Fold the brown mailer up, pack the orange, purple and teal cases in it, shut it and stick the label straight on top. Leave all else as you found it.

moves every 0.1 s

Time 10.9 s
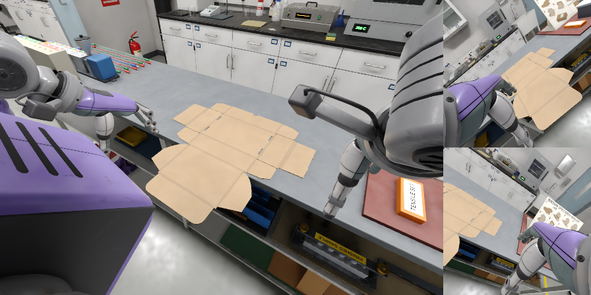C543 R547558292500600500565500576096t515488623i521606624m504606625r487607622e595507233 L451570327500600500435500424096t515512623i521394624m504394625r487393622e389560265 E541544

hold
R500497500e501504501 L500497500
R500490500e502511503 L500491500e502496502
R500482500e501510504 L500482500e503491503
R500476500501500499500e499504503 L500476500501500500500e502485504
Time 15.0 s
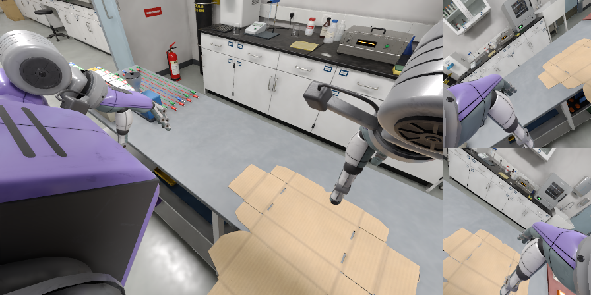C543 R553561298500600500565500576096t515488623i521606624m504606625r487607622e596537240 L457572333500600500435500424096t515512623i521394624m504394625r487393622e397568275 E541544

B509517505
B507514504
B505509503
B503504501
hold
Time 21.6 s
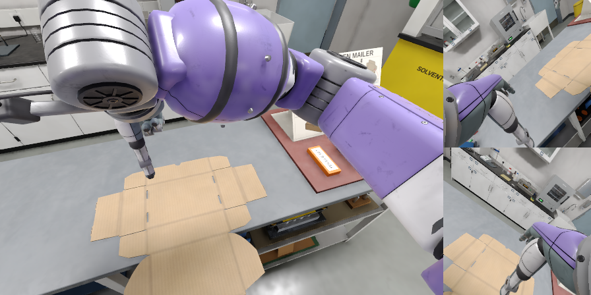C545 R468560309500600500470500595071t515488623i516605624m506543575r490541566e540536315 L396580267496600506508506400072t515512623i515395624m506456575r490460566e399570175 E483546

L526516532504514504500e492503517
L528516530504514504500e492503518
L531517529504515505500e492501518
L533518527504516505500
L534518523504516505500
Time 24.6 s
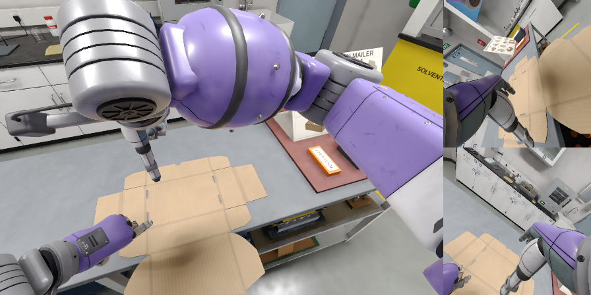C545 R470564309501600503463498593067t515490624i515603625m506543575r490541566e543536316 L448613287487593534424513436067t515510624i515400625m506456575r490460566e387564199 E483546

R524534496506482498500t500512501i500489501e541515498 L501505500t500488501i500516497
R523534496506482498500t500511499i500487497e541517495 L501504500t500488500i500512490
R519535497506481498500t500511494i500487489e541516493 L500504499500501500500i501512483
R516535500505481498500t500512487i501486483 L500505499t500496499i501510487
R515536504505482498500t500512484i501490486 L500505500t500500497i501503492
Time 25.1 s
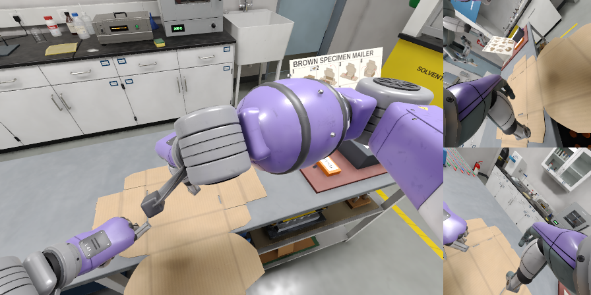C545 R481583308502599514434491574036t516510616i516580612m506543575r490541566e564544313 L448616287488593534423513437042t515496625i516423608m506456575r490460566e388565199 E483546

R515538507506482498500t500505491i501497493 L501504500t500496493i500501498
R516539505506482498500t500505493i500498498 L501505499t501489486
R520539502505482498500t500505499i500497499m500500499r500500499 L500506499t501488484
R524538498505482499500t500501498i500499499r500499500e540505478 L500507500t500491493i500503499m500500499
R527537495506482499500t500502499i500497499e540501477 L500508500t499493503i501510498m500500497r500500498
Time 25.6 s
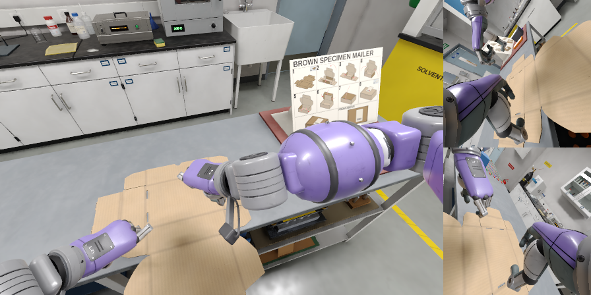C545 R491603310499597525412487547027t516517608i516576607m506543574r490540566e585550303 L448619287488593534423513437028t516483610i516425607m506456574r490460566e388566199 E483546

R529534490506482498500t501499499i500501500r500500501 L500508500t499501499i500500501m501500500r501500500
R529529487506482498500 L500508500t499498497i500502500m501500500
R528526485506481498500 L500509499t500502494i499494501m500500501r500500501
R525524485505482499500 L500510499
R518524490503487499500 L500510500t501501498
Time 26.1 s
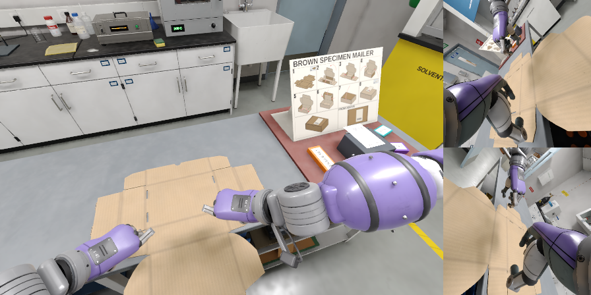C545 R505618303492594534402486514028t517517607i516576607m506543574r490540566e602549290 L448624286488593534423513437028t516483607i516424607m506456574r490460566e389568198 E483546

R512526496502491499500 L500510500i500499500
R506527499 L500512500
R504528499 L500515500
R501526500500500500500 L500519500
R500523500 L500521500
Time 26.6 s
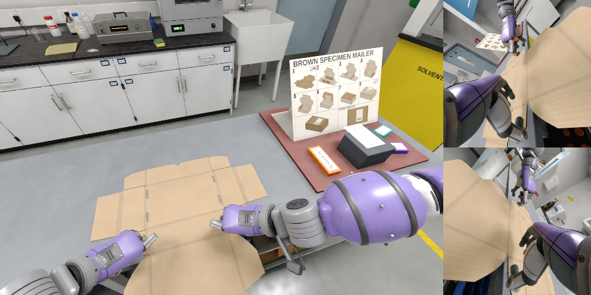C545 R508632303491593535401487508028t517517607i516576607m506543574r490540566e603554287 L448632286488593534423513437028t516482607i516423607m506456574r490460566e392571198 E483546

R499513500 L500514500
R500505500
hold
hold
L500500500
R501502500 L501502501
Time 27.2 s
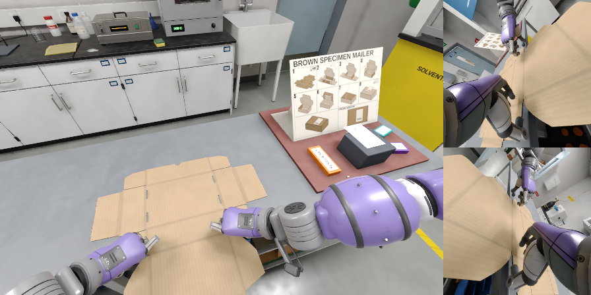C545 R508634303490593535401487508028t517517607i516576607m506543574r490540566e602557287 L448634286488593534423513437028t516482607i516423607m506456574r490460566e393573197 E483546

R502504501 L502504501
R502505502 L503505501
R501505502e498500502 L502505501
R501505501 L501505501
R501506500 L500506501
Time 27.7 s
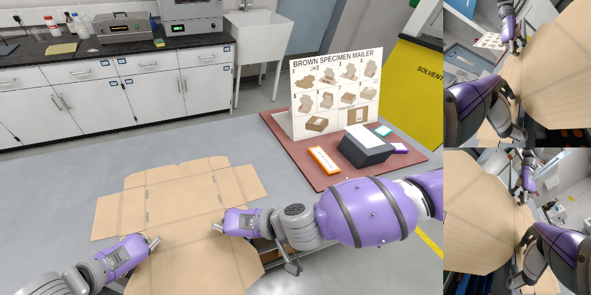C545 R509637304491593535401487508028t516517607i516576607m506543574r490540566e602557287 L449637287488593534423513437028t516482607i516423607m506456574r490460566e394575198 E483546

R500506500 L500506500
R500500500 L500500500
Rt501500500 Lt500501500
hold
Lt500501500
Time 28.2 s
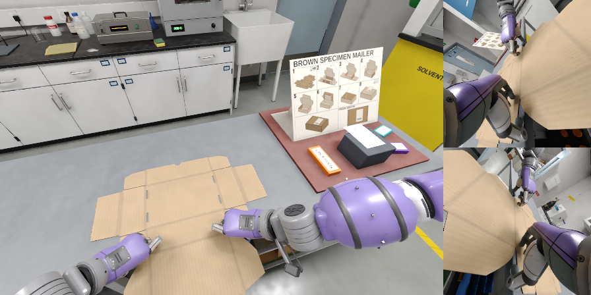C545 R509637303491593535401487508027t516517607i516576607m506543574r490540566e602557287 L449637287488593534423513437028t516483606i516423607m506456574r490460566e394575198 E483546

hold
hold
hold
Re502504495
Re505509489
Re506512485
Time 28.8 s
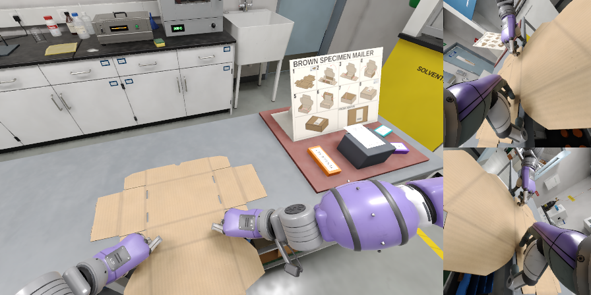C545 R509637303491593535401487508027t516517607i516576607m506543574r490540566e603559284 L449637287488593534423513437028t516483607i516423607m506456574r490460566e394575198 E483546

Re505512485
Re504512485
Re504512485
Re503512484
Re502512484
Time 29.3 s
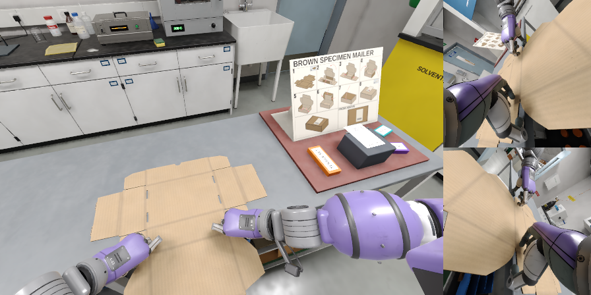C545 R509637304491593535401487508027t516517607i516576607m506543574r490540566e605565277 L449637287488593534423513437028t516483607i516423607m506456574r490460566e394575198 E483546

Re502511485
hold
hold
hold
R495500501500501500500 L504501502
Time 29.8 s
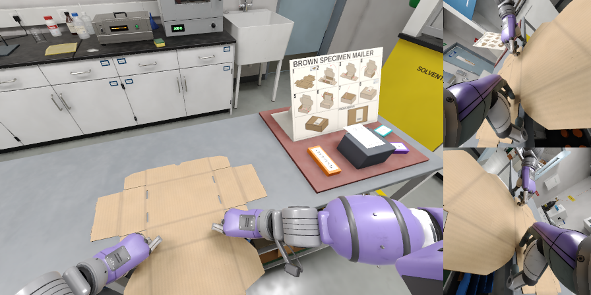C545 R509637303491593535401487508027t516517607i516576607m506543574r490540566e605568273 L449637287488593534423513437028t516483607i516423607m506456574r490460566e394575198 E483546

R490500501500502500500 L509501505500501500500
R487501502501502500500 L511501507500502500500
R487502500501502500500 L509502509t501500500
R488502492 L497502520500501500500
R488502484 L486502532
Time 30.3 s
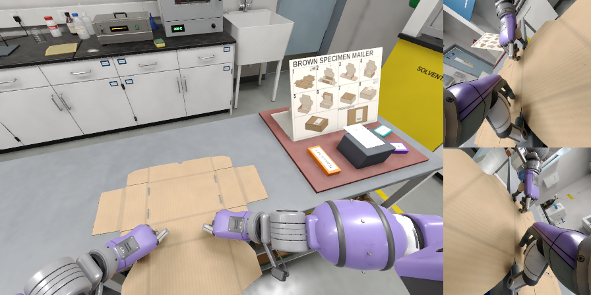C545 R502637302492593536401487511027t516517606i516576607m506543574r490540566e601574273 L451637294488593535422513439028t516483606i516423607m506456574r490460566e396578203 E483546

R486502481 L481502541
R484500483 L483502543
R482500485 L486502544
R480500488 L490502543
R478500490 L492502544
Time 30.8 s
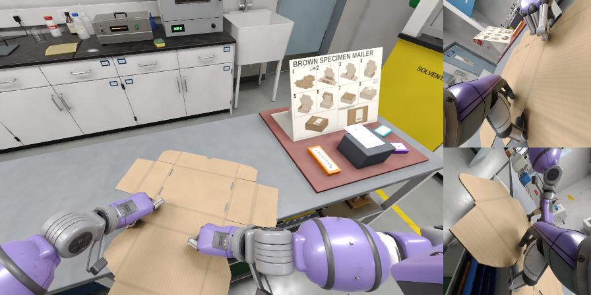C545 R493638294492593536402487511027t516517607i516576607m506543574r490540566e595582270 L444637316488593534422512439028t517483606i516423607m506456574r490460566e397578221 E483546

R476500492 L495502546
R475500495 L499502546t499500500
R474500498 L503502545
R473501502 L506502543
R471501504 L509501544
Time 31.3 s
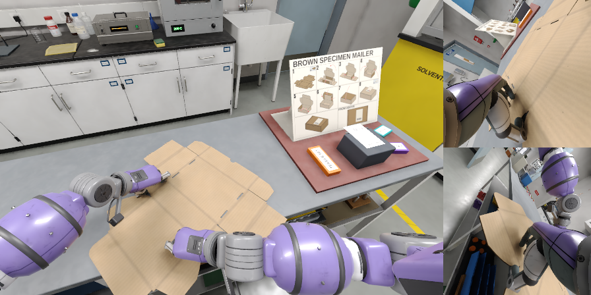C545 R479638292492593536401487511028t516517607i516576607m506543574r490540566e583590270 L445637340488593534422512439028t515483606i516423607m506456574r490460566e405578241 E483546

R472501507 L512501543t501500500
R471501509 L514501541
R473502511t501501499 L515501537t502500500
R477502513 L515501532
R480502513t500502499 L515501528t503500500
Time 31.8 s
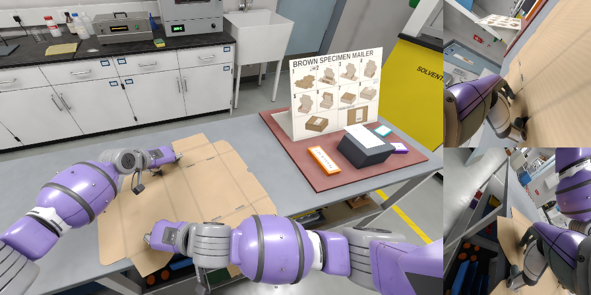C545 R465637297493593536401488511028t517517607i516576607m506543574r490540566e568594274 L453637360488593534422512439028t515483606i516423607m506456574r490460566e420576260 E483546

R483503512 L514501523
R485503513 L514502521501499500500t503500500
R485503514 L514502521501498499500t503500500
R485503516 L514502520500497499500t503500500
R487502514 L513501519500496499500
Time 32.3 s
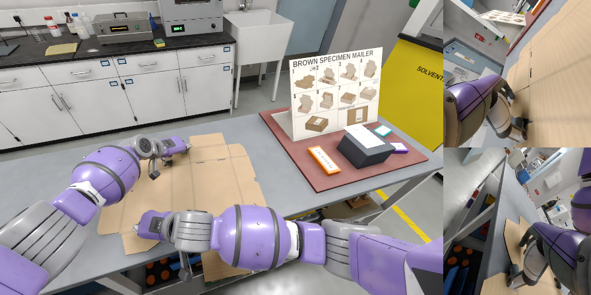C545 R457637303493593536401488512027t517518606i516576607m506543574r490540566e560595278 L460637371488593534423513437028t516483606i516423607m506456574r490460566e436571271 E483546

R491499505500500501500 L506498517500492499500t503500500
R496495497 L496494514499488498500t503500500
R503489501t500499500 L488488503500489498500
R511487513 L485486488500492499500t499500500
R519490528e519484518 L480492471500495499500t498500500e443511470
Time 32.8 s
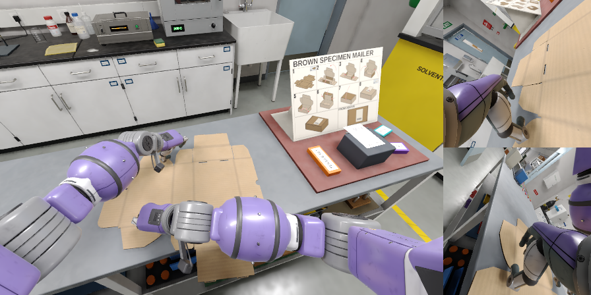C545 R458633307492593536402487512027t516518606i516576607m506543574r490540566e560593280 L456632371485594531435514425028t518483607i516423607m506456574r490460566e434569272 E483546

R525495539 L478496460
R529498545 L477499453
R528498546 L477499452t499500500
R525498546 L479499453
R520499545 L483500454
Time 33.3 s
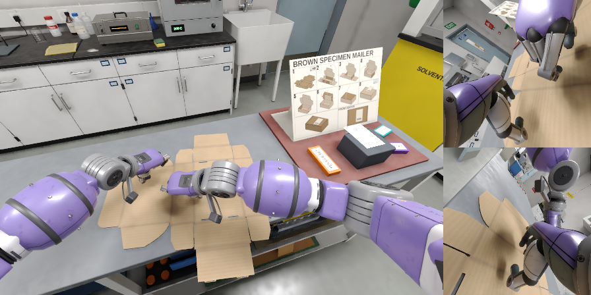C545 R472631331492593536402487511027t516518606i516576607m506543574r490540566e571582290 L444631347485594532436515425028t516483606i516423607m506456574r490460566e408574250 E483546

R513500544 L490500456
R505501542 L497500458499501500500
R497501540500502500500 L504501460499503500500
R489501538499504500500 L510502462500505501500
R480502536499506500500 L518503464500506501500
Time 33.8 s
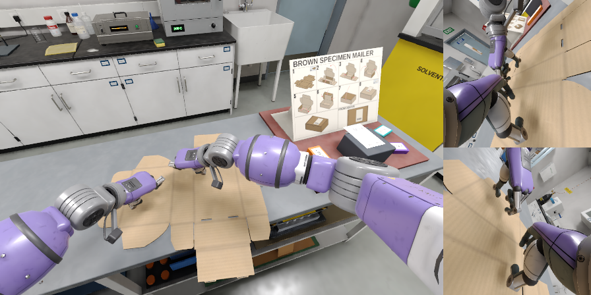C545 R472632353493593535402487515027t516518606i516576607m506543574r490540566e565575299 L445632325485593532432514428028t516483606i516423607m506456574r490460566e398576232 E483546

R473502535499506501500 L525504466500506501500
R466503534500506501500 L532505467500507501500
R462504532500506501500 L535505469500507501500
R465504526500505500500 L531503474500505500500
R473503521500504500500 L523503480500504500500
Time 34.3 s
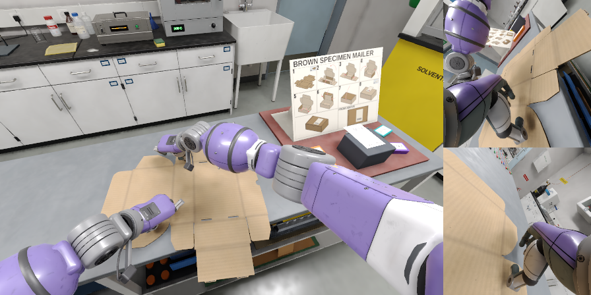C545 R455633369495594534404486525027t516518606i516576607m506543574r490540566e538571303 L461633309488593534424514436028t516483606i516423607m506456574r490460566e400581223 E483546

R477502519500503500500 L521503482500504501500
R481502515500503500500 L518502485500503501500
R489502507 L510501492
L503501497
hold
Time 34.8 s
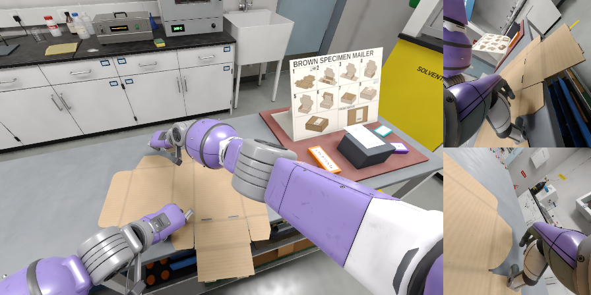C545 R448634374496594534405486528027t516518606i516576607m506543574r490540566e518565300 L467634304488593535422513439028t516483606i516423607m506456574r490460566e402584221 E483546

hold
R499505495501496500500 L500505501
R498510490501492499500 L500510502
R500510487501489499500 L501510505
R504506489502489499500 L499506510
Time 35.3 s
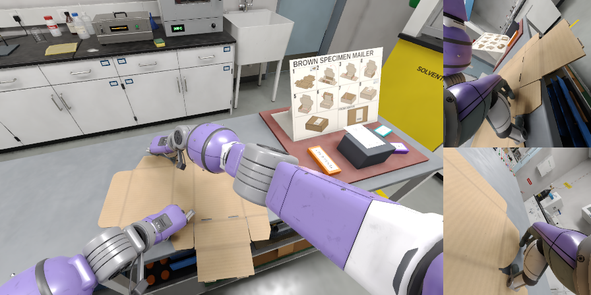C545 R448637370493593535402486516027t516518606i516576607m506543574r490540566e519567299 L468637306488593535422513439028t516483606i516423607m506456574r490460566e403585221 E483546

R515503503501499500500 L485502516
R524503517498509501500e514499507 L468502521
R529502520497511501500e516497508 L460502527e482477515
R532502518498508501500 L461502530
R535502513500503501500t501498501 L463502534
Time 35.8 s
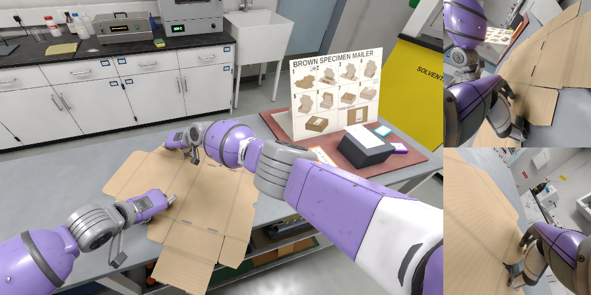C545 R461637377496594535405486527026t516518606i516576607m506543574r490540566e528568303 L452637319488593535422513439027t516482606i516423607m506456574r490460566e398576229 E483546

R535503506500498500500 L468502536t499502500
R536503499501492499500 L472502540
R536503494502488499500 L477502542
R535503490501490500500t501497500 L483502542
R534503487500494500500 L487501542
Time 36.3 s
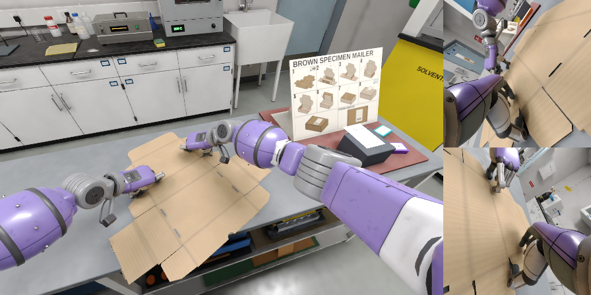C545 R479637375492593536402487512027t515518607i516576607m506543574r490540566e548572303 L440637340488593534422513438028t516483606i516423607m506456574r490460566e399568245 E483546

R527503485 L493501536
R522503485 L497501530t501501500
R519503485t502497500e529500494 L500501526
R518502485 L500501525
R516499493 L496497517
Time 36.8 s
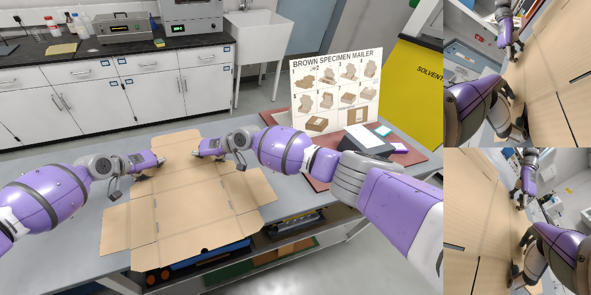C545 R490637368492593536401487511028t516516607i516576607m506543574r490540566e565573300 L438637355488593534422513439029t516483607i516423607m506456574r490460566e409568257 E483546

R514495500t502498500 L491493506500501500500t500501500
R514489501498496500500 L487488496499505499500t499500500
R516487498496491500500t500501499 L486487487497510498500
R519491494494485500500t499502499 L486491480495515497500t500499500
R521496490492480499500 L487496474493519496500
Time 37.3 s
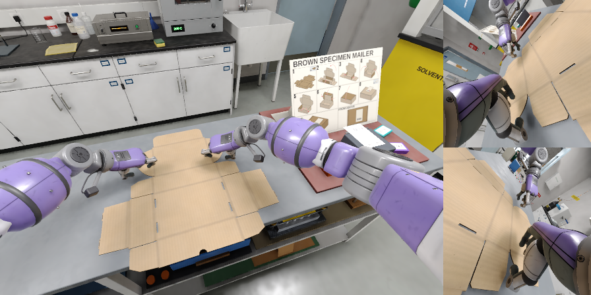C545 R499632366487595528401488496028t517517607i516576607m506543574r490540566e571570300 L431632349496595531413512452028t516483607i516423607m506456574r490460566e406567256 E483546

R521498487491478499500 L486499471492522496500
R521500486491479500500 L487501471492521496500
R520507486493485500500 L490506474494515497500
R517512487496492500500 L492511478497507498500
R510509491 L495510486498503499500
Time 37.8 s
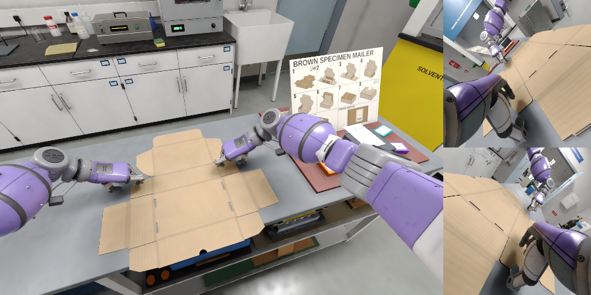C545 R508635358481597513405486471027t516518606i516576607m506543574r490540566e570569301 L426635335509597521404514475028t516483607i516423607m506456574r490460566e405567254 E483546

L498504495
hold
R500501500
hold
hold
R498495508502504500500 L510495507502493501500e493497495
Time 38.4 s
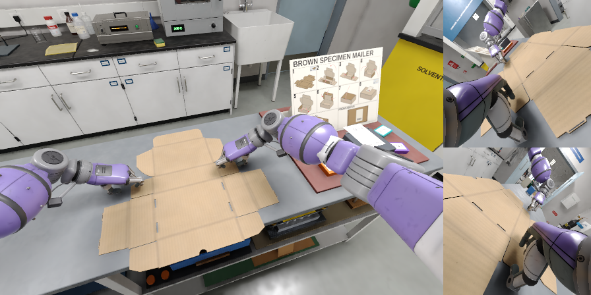C545 R509635358482597513405486471027t516518606i516576607m506543574r490540566e571570300 L426635334509597520404514476028t516483607i516423607m506456574r490460566e405567254 E483546

R494490516504509500500 L519490515504487503500
R485493519507516500500 L521492523506483504500
R477500518508520500500e502501498 L516499528507481504500
R472504517509523500500 L515504530508479504500
R472504516509522501500 L514505528508480504500
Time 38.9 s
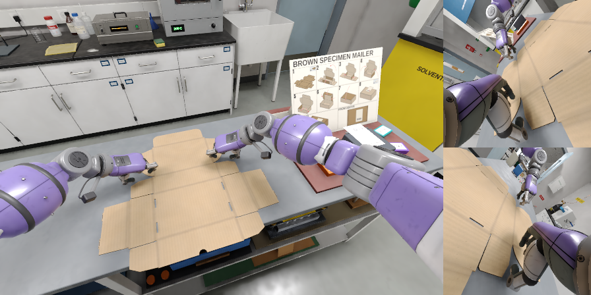C545 R500633368489595529401489498027t516518606i516576607m506543574r490540566e571570300 L434634347494595531415511448028t516483607i516423607m506456574r490460566e404567253 E483546

R477507509507515502500 L513507519506487502500
R485509503504507501500 L510509510503494501500
R489510496 L510510504
R489507493 L510507501
R489504494 L502504501
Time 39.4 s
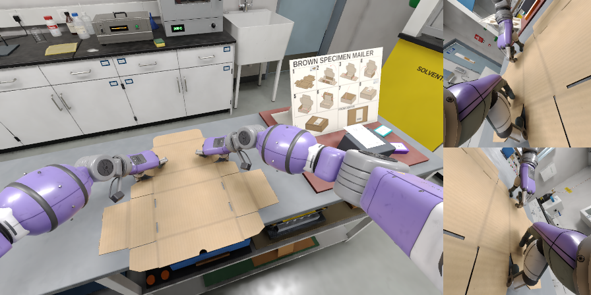C545 R492637369492593536402487512027t516518606i516576607m506543574r490540566e567572300 L440637353488593534422513439028t516483607i516423607m506456574r490460566e409568257 E483546

R489501496 L492501502
R496498501 L486497503
R506493505499499500500 L485493501
R514488504498496500500 L485488496499504499500
R517486498496491500500 L487487489497510498500
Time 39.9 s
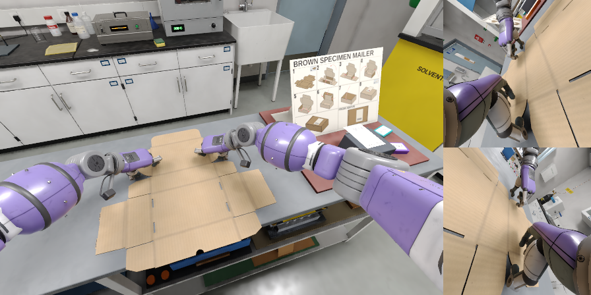C545 R492635369491593534401487509027t516518606i516576607m506543574r490540566e567571300 L434635353489593534421512441028t516482607i516423607m506456574r490460566e407567256 E483546

R521491491494485500500 L487490482495516497500
R523496487492480500500 L487495477493520496500
R524500484491478499500 L487499474492522496500
R524500484491479500500 L488501474492521496500
R522506485494486500500 L490506476494514497500
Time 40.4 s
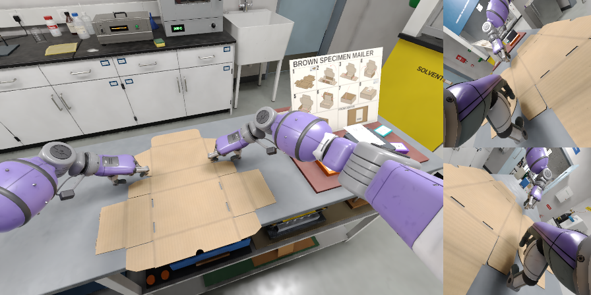C545 R504632362483597517404487477027t516518606i516576607m506543574r490540566e569569301 L428632340505597524406513470028t516482607i516423607m506456574r490460566e406566255 E483546

R518511486496493500500 L493511479497507498500
R511510491498497499500 L496510486
hold
L499500500499500500500
hold
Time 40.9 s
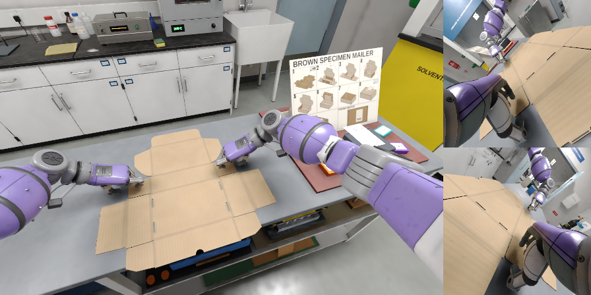C545 R509635358482597513405486471027t516518606i516576607m506543574r490540566e571570300 L426635334509597521404514475028t516482607i516423607m506456574r490460566e405568253 E483546

hold
R502503497500505500500e511500496 L503504495500492500500e489500487
R505506494500510501500e519502491 L506508490500485500500
R506507492500511501500 L506507487501485500500
R505504492501510501500 L505503488501488500500
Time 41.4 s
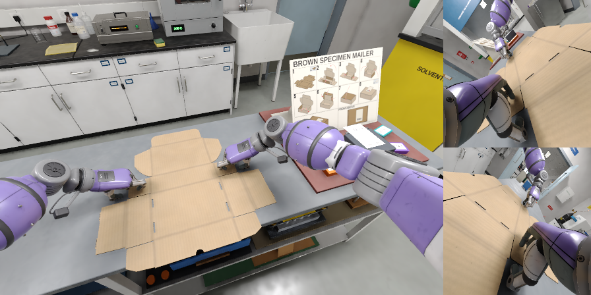C545 R510637356483597515403486482027t516518606i516576607m506543574r490540566e576570297 L428638331505597522409514460028t516482607i516423607m506456574r490460566e399568246 E483546

R503502491500507500500 L504501489501493499500
R503502492500501500500 L503501491500499499500
R499501502500489500500 L500501501499511500500
R497500510499481499500 L498500510499519501500t501501500
R496500510499485500500 L498500511500515500500
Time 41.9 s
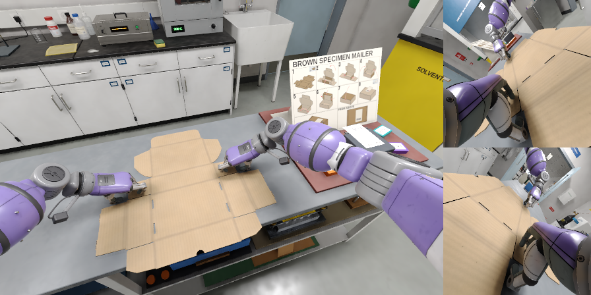C545 R511638356482597514405486473027t516518606i516576607m506543574r490540566e574570299 L428638330507598521406513468028t516482607i516423607m506456574r490460566e400568247 E483546

Rt500499500 Lt500501500
L500500499500501500500
L500500499t499501500
R499501501 L500500501
R496501503t500499500 L501501505
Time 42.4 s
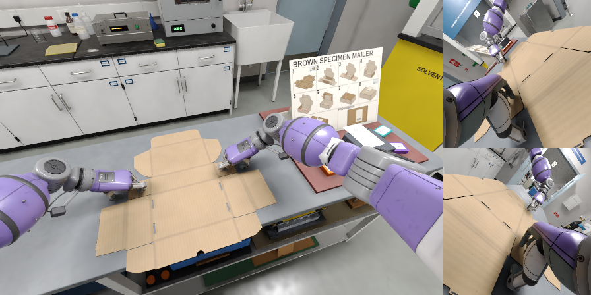C545 R510637357481597512406486469027t516517606i516576607m506543574r490540566e571570300 L428638331508597521405514473029t516483607i516423607m506456574r490460566e402568249 E483546

R492502504 L503501508
R489502502 L507501507
R489501499 L510500505t500499500
R492496498 L507495503
R496490499 L504489502
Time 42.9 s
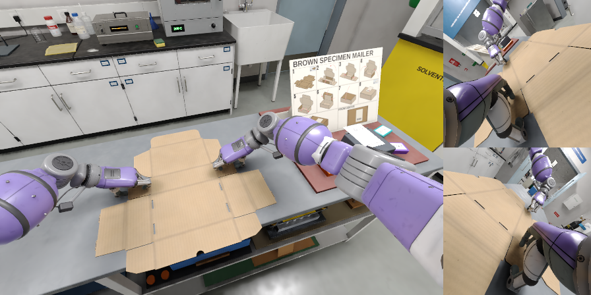C545 R506637357482598512406487469028t516516607i516576607m506543574r490540566e568570301 L431637334508598521405513472029t516483607i516423607m506456574r490460566e404568252 E483546

R494482499 L506482502
R491477497 L509478503
R487477496t499502499 L513477504
R483481495t499503499e503492504 L517480505t499498498e496491504
R479488494499499501500t499504499 L520488506500501498500e500494506
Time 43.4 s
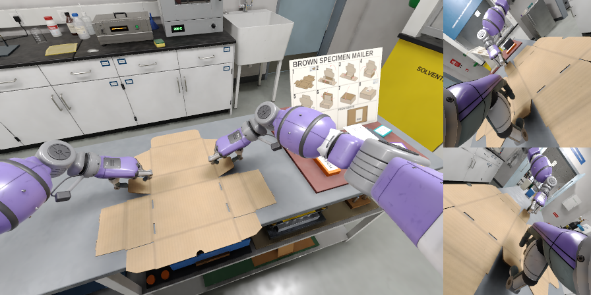C545 R502626356482598513406487469030t517515607i516576607m506543574r490540566e572566302 L435626335507598521405513472029t516484607i516423607m506456574r490460566e400564252 E483546

R476495493499499503500 L523496507501501497500t499497498
R472502491498498506500 L526502508501502494500
R470509490497497508500t499505498 L529508509501502492500
R470516491495497510500 L529515509502502490500
R473520492495497511500t501498501 L526519508503503488500t502505502
